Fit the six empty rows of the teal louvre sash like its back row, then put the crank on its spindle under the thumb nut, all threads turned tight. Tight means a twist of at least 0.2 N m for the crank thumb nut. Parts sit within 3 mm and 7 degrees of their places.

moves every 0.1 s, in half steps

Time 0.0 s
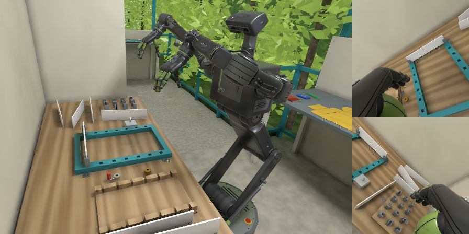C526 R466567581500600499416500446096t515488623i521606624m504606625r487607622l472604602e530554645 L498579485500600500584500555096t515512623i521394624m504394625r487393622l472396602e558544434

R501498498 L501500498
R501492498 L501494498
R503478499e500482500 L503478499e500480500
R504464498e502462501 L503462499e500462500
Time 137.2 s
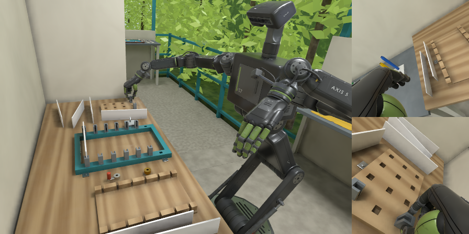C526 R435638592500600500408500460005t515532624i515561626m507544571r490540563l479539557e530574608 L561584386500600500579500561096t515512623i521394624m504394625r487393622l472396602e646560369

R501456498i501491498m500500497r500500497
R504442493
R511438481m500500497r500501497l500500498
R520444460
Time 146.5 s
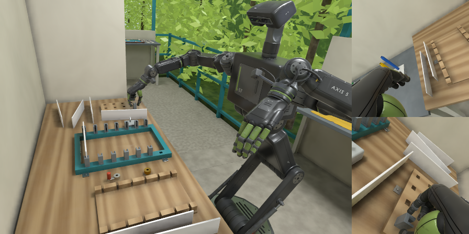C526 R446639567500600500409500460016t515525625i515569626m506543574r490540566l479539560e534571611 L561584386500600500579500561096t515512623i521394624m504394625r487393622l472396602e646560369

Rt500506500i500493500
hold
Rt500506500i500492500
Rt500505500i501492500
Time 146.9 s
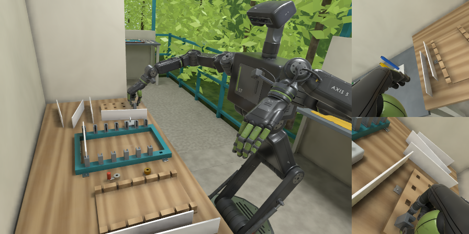C526 R446639567500600500409500460007t515531625i515562626m506543574r490540566l479539560e534571611 L561584386500600500579500561096t515512623i521394624m504394625r487393622l472396602e646560369

Rt500505500i501492500
Rt501504499i501495498m500500499
Rt501508497i501492496m500500497r500500497l500500498
Rt501509497
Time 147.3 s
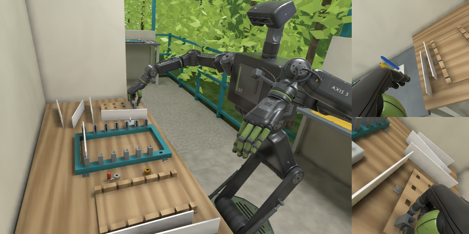C526 R446639567500600500409500460005t515531625i516560626m506543573r490540565l479539559e534571611 L561584386500600500579500561096t515512623i521394624m504394625r487393622l472396602e646560369

Rt501512497i502490497m500500497r500500497l501500497
R500494500t501510498m500500497r500500497
R500484500m500500497r500500497l501500498
R503466499i501489497m500500497r500500497l500500498
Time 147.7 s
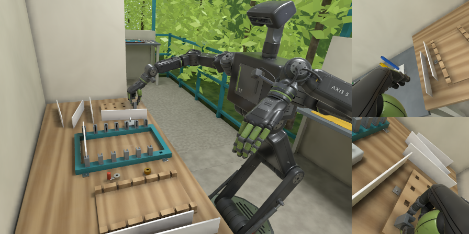C526 R446637567500600500409500460005t515531625i516560626m506544569r490540561l479539556e534570611 L561584386500600500579500561096t515512623i521394624m504394625r487393622l472396602e646560369

R504452498
R504438491m500500497r500501498l500500498
R508434481501498498500
R515444464
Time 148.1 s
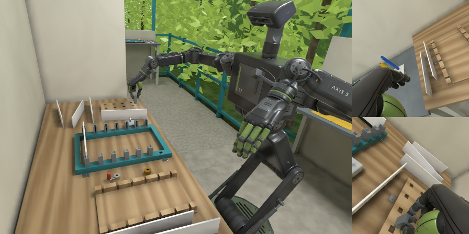C526 R448624564500600501409500459005t515531625i516559626m507544566r490540559l479539554e536568612 L561584386500600500579500561096t515512623i521394624m504394625r487393622l472396602e646560369

R525460445500500500500t501511497m500501498r500501499l500501499
R531478425
R538492412
R540498404r499501499l500501499
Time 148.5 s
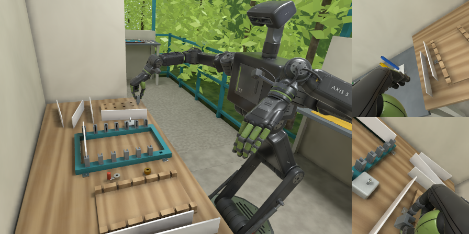C526 R455619547499600500409500459005t515531625i516559626m507545565r490541558l479540553e534568611 L561584386500600500579500561096t515512623i521394624m504394625r487393622l472396602e646560369

R540500404e468514476
R540502404499500497500e465514474
R540500404
R541500403
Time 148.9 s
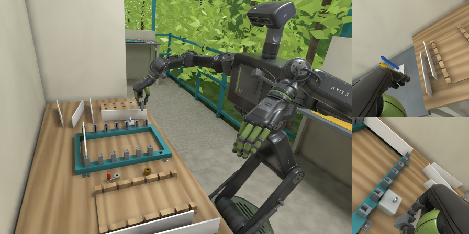C526 R464619526500600500409500459005t515531625i516559626m507545565r490542558l478541552e526572605 L561584386500600500579500561096t515512623i521394624m504394625r487393622l472396602e646560369

R541502403
R542502405
R541500407
R540500404
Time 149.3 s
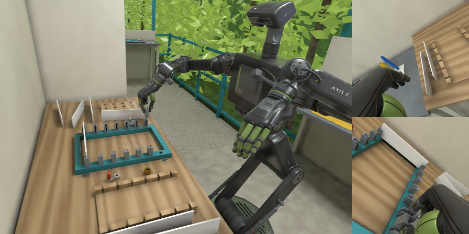C526 R473619505500600500409500460005t515531625i516559626m507545565r490542558l478541552e516579593 L561584386500600500579500561096t515512623i521394624m504394625r487393622l472396602e646560369

R540500404
R540500404e455518412
R541500407e461514411
R541500407e467516403
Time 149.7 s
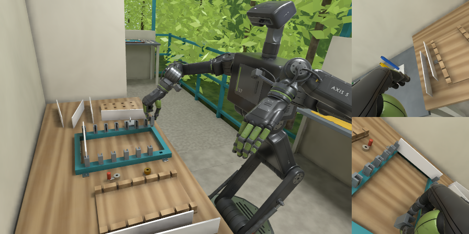C526 R483619484500600500409500460005t515531625i516559626m507545565r490542558l478541552e506583574 L561584386500600500579500561096t515512623i521394624m504394625r487393622l472396602e646560369

R542502405e473516397
R540502404500500500500e478512396
R540502409e486508399
R535512420
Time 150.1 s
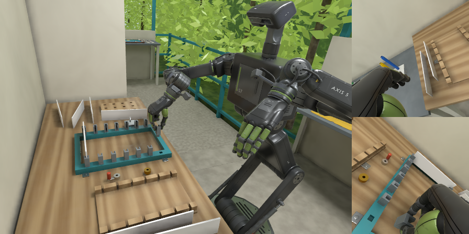C526 R492620463500600500408500460005t515531625i516559626m507545565r490542558l478541552e502586552 L561584385500600500579500562096t515512623i521394624m504394625r487393622l472396602e646560369

R529524435
R519534457500502500500
R511536476
R507530490
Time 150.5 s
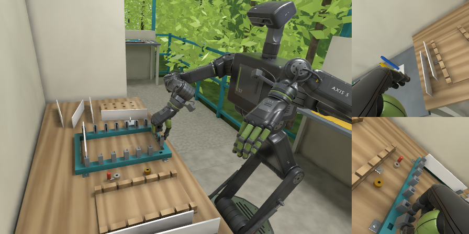C526 R495627455500600500408500461005t515531625i516559626m507545565r490542558l478541552e503590541 L561584385500600500579500561096t515512623i521394624m504394625r487393622l472396602e646560369

R503522499
R501512503
hold
hold
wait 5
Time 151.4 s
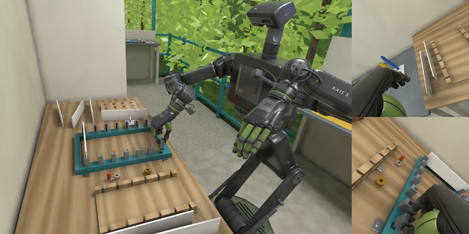C526 R495629455500600500408500460005t515531625i516559626m507545565r490542558l478541552e504592541 L561584385500600500579500561096t515512623i521394624m504394625r487393622l472396602e646560369

R501504503500502500500
R502508501
R500510500502502501500
R500510500
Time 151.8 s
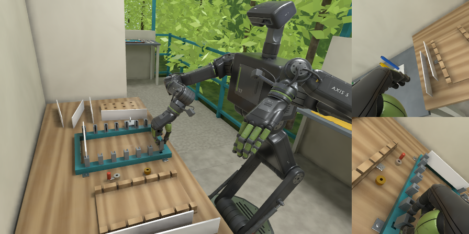C526 R495631455500600501408500462005t515531625i516559626m507545565r490542558l478541552e504593541 L561584385500600500579500561096t515512623i521394624m504394625r487393622l472396602e646560369

R502506501499502502500
hold
hold
hold
R502498501501502498500
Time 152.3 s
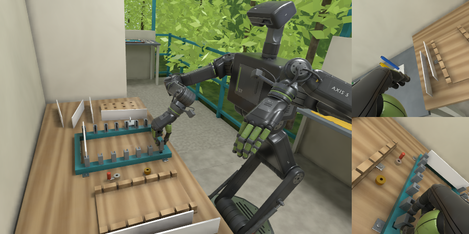C526 R495632454499600500407499463005t515531625i516559626m507545565r490542558l478541552e504593541 L561584385500600500579500561096t515512623i521394624m504394625r487393622l472396602e646560369

R503500499504502498500
R503504499
R502508501
R501516503
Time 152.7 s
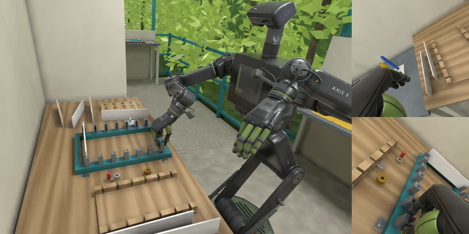C526 R496633454500600502407501463005t515531625i516559626m507545565r490542558l478541552e504594539 L561584385500600500579500561096t515512623i521394624m504394625r487393622l472396602e646560369

R501522503
R501518503
hold
hold
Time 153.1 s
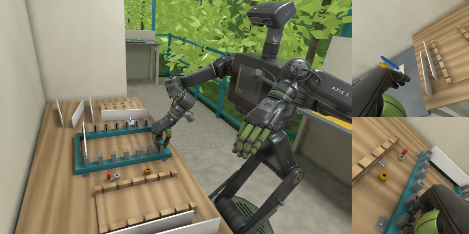C526 R496636454500600502407501463005t515531625i516559626m507545565r490542558l478541552e505595540 L561584385500600500579500561096t515512623i521394624m504394625r487393622l472396602e646560369

R502498501
Rt501508498i501493498
Rt500503499i500498499
Rt500499500i500501500
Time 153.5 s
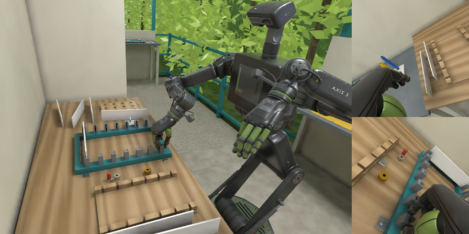C526 R496636454500600502407501463006t515531625i515560626m507545565r490542558l478541552e505595540 L561584385500600500579500561096t515512623i521394624m504394625r487393622l472396602e646560369

Rt500497500i500503500
Rt500495500i499505500
Rt500492499i499509499m500500502r500498503l501498502
Rt500496499i499506499m500497505r501497504l501498503
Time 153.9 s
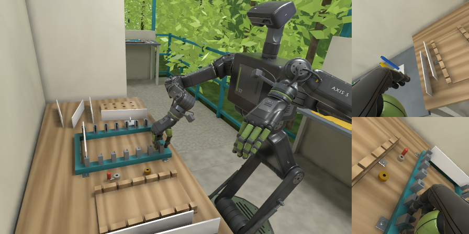C526 R496636454500600502407501463016t515525624i515567626m507545566r490541559l479540553e505595540 L561584385500600500579500561096t515512623i521394624m504394625r487393622l472396602e646560369

Rt500499500m500498505r500499506l501498503
Rm500500503l500500505
R501494503i500499500m500500502r500501503
R501490503t500501500m500500502r500500502
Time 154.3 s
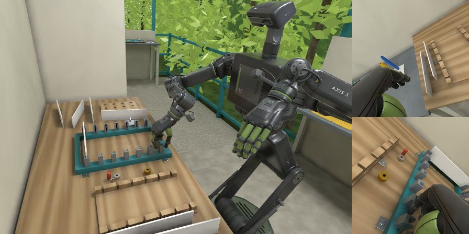C526 R496635454500600502407501463016t515525625i515569625m507543570r490540564l478539559e505595540 L561584385500600500579500561096t515512623i521394624m504394625r487393622l472396602e646560369

R501482503m500499503r500500502e494486498
R502472501m500500502
R500460500m500500502
R500450500
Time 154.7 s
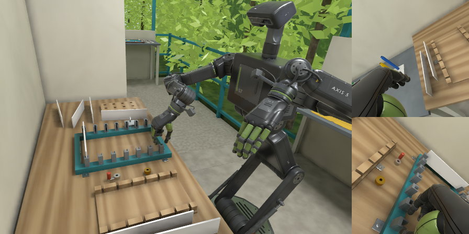C526 R496629454500600502407501463014t515525625i515568625m507542573r490540566l478539559e504592539 L561584385500600500579500561096t515512623i521394624m504394625r487393622l472396602e646560369

R502448501m499501501
R502450501m499501501
R502462501
R502474501m500501501
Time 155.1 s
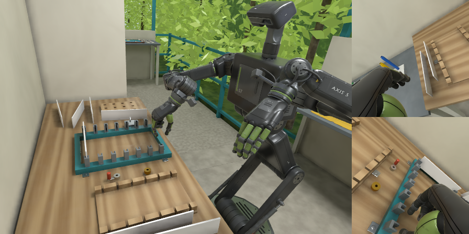C526 R496619454500600502407501463015t515525625i515568625m506543573r490540566l478539559e502588538 L561584385500600500579500561096t515512623i521394624m504394625r487393622l472396602e646560369

hold
R501496503
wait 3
Rt500496501i501505502m500500505
Rt500485502i500518502m499504521
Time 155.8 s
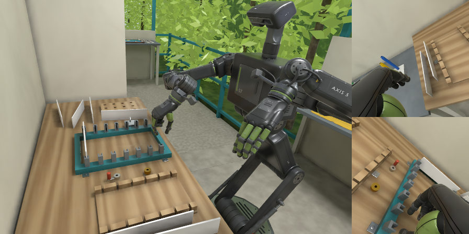C526 R496618454500600502407501463016t515525625i515570626m506543575r490540566l478539559e502587537 L561584385500600500579500561096t515512623i521394624m504394625r487393622l472396602e646560369

Rt500472500i506529500m498527543
Rt500468498i505528498m498549545
Rt500476497i506520497m501557529
Ri505510497m502537508
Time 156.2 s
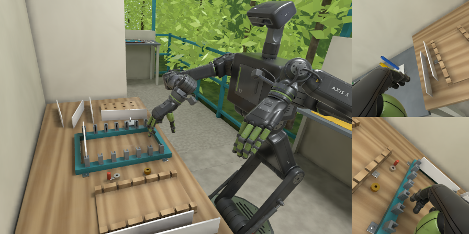C526 R496619454500600502407501463087t515492624i520602625m504587625r490540566l478539559e502587537 L561584385500600500579500561096t515512623i521394624m504394625r487393622l472396602e646560369

Rm502519500
hold
R499498502t500505501i501495500m500493500
R494498508500506500500t500516501i500490500m500488500
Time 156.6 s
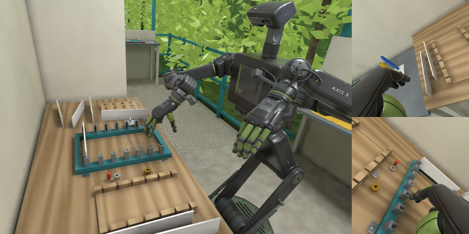C526 R496618454500600502407501463096t515489623i524600626m506604625r490540566l478539559e502587537 L561584385500600500579500561096t515512623i521394624m504394625r487393622l472396602e646560369

R489498519500510500500m500488500
R479500534499518502500t500512500m500488500
R468500548499524502500t500512500i500493499m500488500e498496532
R460498560500532500500t500514500i500490500m500488500e497494537
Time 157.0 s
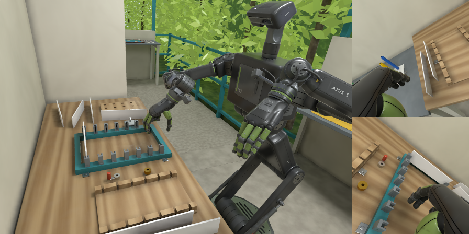C526 R491619461500600501403500476067t515506624i523591626m506587625r490540566l478539559e502587542 L561584385500600500579500561096t515512623i521394624m504394625r487393622l472396602e646560369

R454498568500536500500t500513500i500489500m500488500e499498540
R455500571500538500500t500510500i500489500m500488500e501500542
R453498570500538500500t500509500i500489500m500488500e500496539
R453498570500538500500t500509500i500488500m500495500
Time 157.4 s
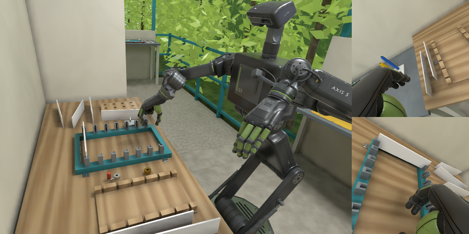C526 R480618475501600501400501504038t515521624i523576626m506572625r490540566l478539559e502586551 L561584385500600500579500561096t515512623i521394624m504394625r487393622l472396602e646560369

R453498570502538501500t500502500i500494500m500495500e500486536
R453498570501538503500t500503500i500494500m500496500e496466538
R452498571499538502500i500498499m500498499e496460538
R452500571500538500500t501507499i500496499m500497499r500500498l501500499e501476534
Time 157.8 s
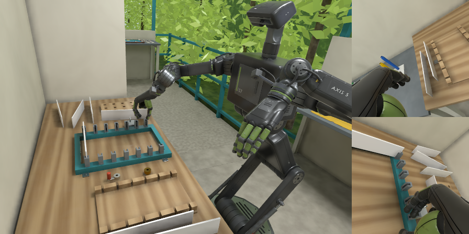C526 R469618490500600500405500532026t515526625i523568626m506566625r490540566l478539559e501581559 L561584385500600500579500561096t515512623i521394624m504394625r487393622l472396602e646560369

R453498570500538500500t500502500r500500501l501500500e502484526
R453498570500538500500t500505499i500497500m500497500r500500499l500500499e502482526
R453498570502538501500t500501500i500501501m500500501r500500501l500500501e502480523
R453498570502538501500t500499501i500501501m500501501e502486518
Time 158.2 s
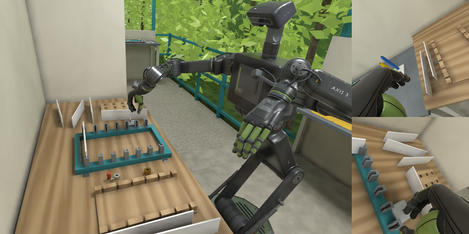C526 R458618505500600500418500558019t515530624i523565625m506564625r490540565l479539559e502577565 L561584386500600500579500561096t515512623i521394624m504394625r487393622l472396602e646560369

R453498570500538500500t500498500e503492514
R454500568499536502500t500498500
R453500570501536503500
R453502570502538501500
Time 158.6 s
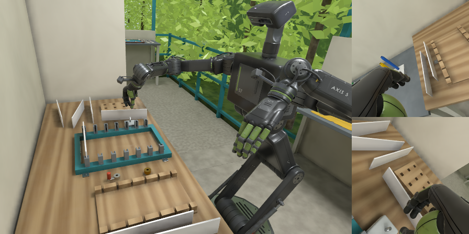C526 R448619520500600500438500579022t515528624i523566626m506565625r490540566l479539559e502576568 L561584386500600500579500561096t515512623i521394624m504394625r487393622l472396602e646560369

R455502566500538500500
R459512561501536503500
R463524555501536503500
R471534543502530501500
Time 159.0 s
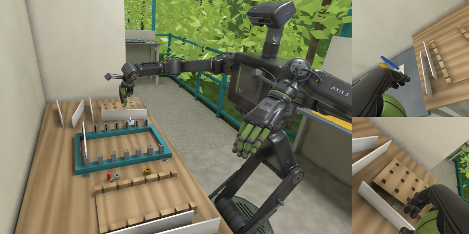C526 R438622534500600500463500593023t515528624i523566626m506565625r490540566l479539559e502577566 L561584386500600500579500561096t515512623i521394624m504394625r487393622l472396602e646560369

R480534530502522501500
R489528519502514501500
R496518509499508502500
R498510503
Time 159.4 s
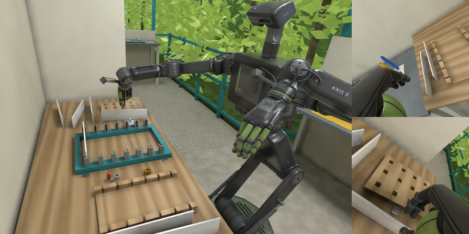C526 R435628538500600501474499597023t515528624i523566626m506565625r490540566l479539559e502579563 L561584386500600500579500561096t515512623i521394624m504394625r487393622l472396602e646560369

hold
R502498501
hold
R503500502
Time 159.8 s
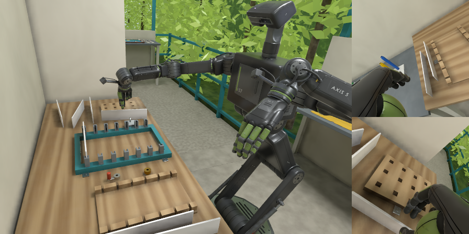C526 R434628538499600500474500597023t515528624i523566626m506565625r490540566l479539559e502579563 L561584386500600500579500561096t515512623i521394624m504394625r487393622l472396602e646560369

R503508502e499498502
R505516503e499498504
R505526503500498500500e502508504
R505534503
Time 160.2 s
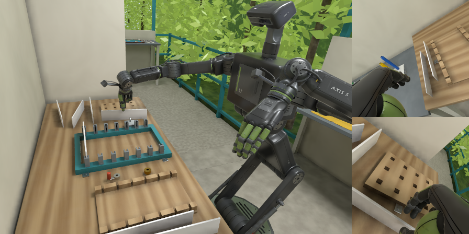C526 R435633539500600500474499596023t515528624i523566626m506565625r490540566l479539559e502580563 L561584386500600500579500561096t515512623i521394624m504394625r487393622l472396602e646560369

R503530502
R502522501
hold
R502502501
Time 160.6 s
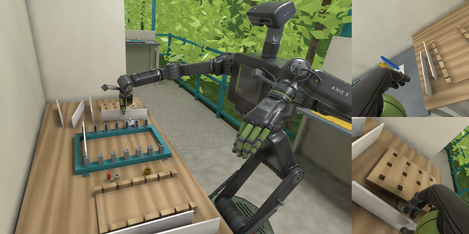C526 R435637539500600500474500596023t515528624i523566626m506565625r490540566l479539559e502582563 L561584386500600500579500561096t515512623i521394624m504394625r487393622l472396602e646560369

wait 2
Rt500505500i500494500m500495500
hold
Ri500493499m500494499
Rt500504500i500493499m500494499
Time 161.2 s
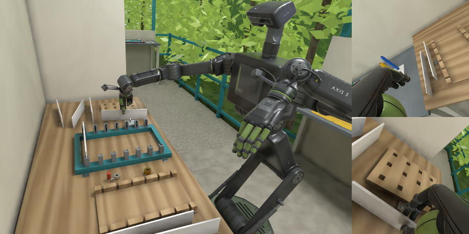C526 R435637539500600500474500596012t515533624i524559625m506560625r490540566l479539559e503582563 L561584386500600500579500561096t515512623i521394624m504394625r487393622l472396602e646560369

Rt500504500i500494500m500495500
Rm500496500
Rt500504500i500495500m500496500
Rt500504500i500495500m500495500
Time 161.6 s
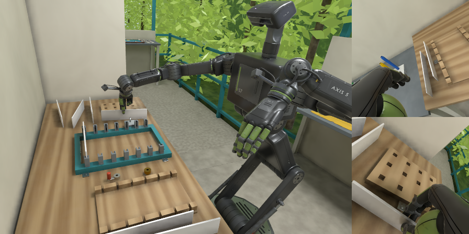C526 R435637539500600500474500596003t515536624i524554626m506554625r490540566l479539559e502582563 L561584386500600500579500561096t515512623i521394624m504394625r487393622l472396602e646560369

Rt500499500i500497500
Rt500505498i499497498m500499499
Rt501511496i498495497m500498497r500500497l500500498
Rt502517494i498494497m500497497
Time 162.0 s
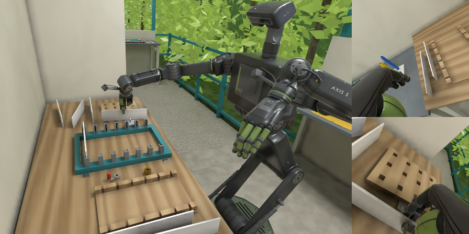C526 R435637539500600500474500596001t515537624i523553625m506554625r490540565l479539558e502582563 L561584386500600500579500561096t515512623i521394624m504394625r487393622l472396602e646560369

R501494498t502515495m500495497r500500497l501500497
R501488498t502513496r500500497
R502474501r500500497l501501498
R502456501r500500497l501500498
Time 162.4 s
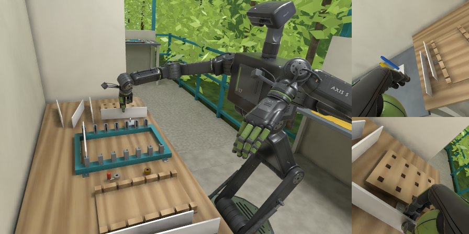C526 R435634539500600500474499596000t515538624i523553626m507554625r490540561l479540556e502581563 L561584386500600500579500561096t515512623i521394624m504394625r487393622l472396602e646560369

R501438498r500500497l500500498
R502426497499498497500
R499426490499492497500r500501497l500500498
R497438479500486500500
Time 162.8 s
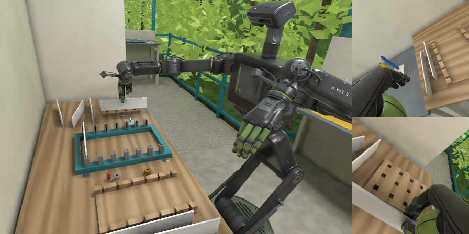C526 R435619537500600500470500595000t515538624i523553626m507554625r490540558l479540553e501575564 L561584386500600500579500561096t515512623i521394624m504394625r487393622l472396602e646560369

R497456464500480500500
R498476453500472500500r500501499l500501498
R495490443500466500500e496490485
R493496442500464500500e497490486
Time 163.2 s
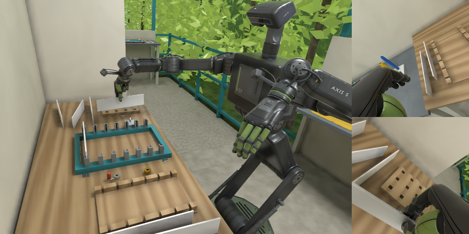C526 R434614526501600501450500586000t515538624i523553626m507554625r490541557l478541551e500572561 L561584386500600500579500561096t515512623i521394624m504394625r487393622l472396602e646560369

R493498442499464502500r499501499l500501499
R494498441497464501500
R494500441498464499500
R494498441500462500500
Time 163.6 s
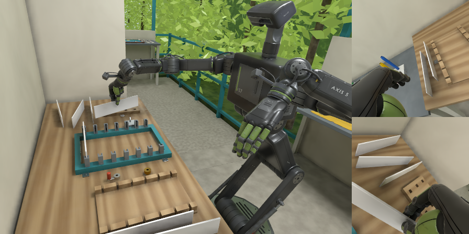C526 R432614513501600500428500569000t515538624i523553626m507554625r490542556l478542551e499572557 L561584386500600500579500561096t515512623i521394624m504394625r487393622l472396602e646560369

R494498441500462500500
R494498441500464500500
R494498441499464502500
R494498441497464501500
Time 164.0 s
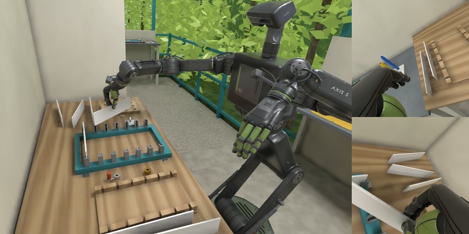C526 R431614499501600501411500546000t515538624i523553626m507554625r490542556l478542551e499572552 L561584385500600500579500561096t515512623i521394624m504394625r487393622l472396602e646560369

R494498441498464499500
R494498441500462500500e498490477
R494498441499462502500
R494498441499464502500
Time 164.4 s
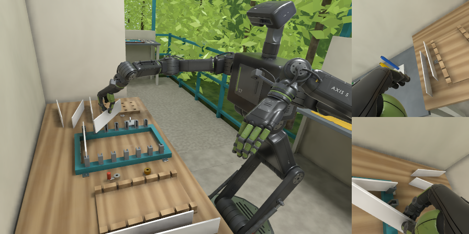C526 R430614486501600501402501520000t515538624i523553626m507554625r490542556l478542551e498571546 L561584385500600500579500562096t515512623i521394624m504394625r487393622l472396602e646560369

R494498441497464501500
R494498441498464499500
R493498442500464500500
R494496441499464502500
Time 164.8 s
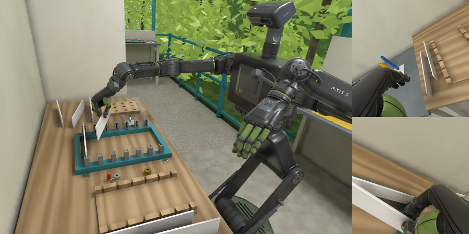C526 R428614473501600502400501492000t515538624i523553626m507554625r490542556l478542551e499571538 L561584385500600500579500561096t515512623i521394624m504394625r487393622l472396602e646560369

R493498442499464502500
R495500443499464502500
R496502449499468502500
R496504459499474502500
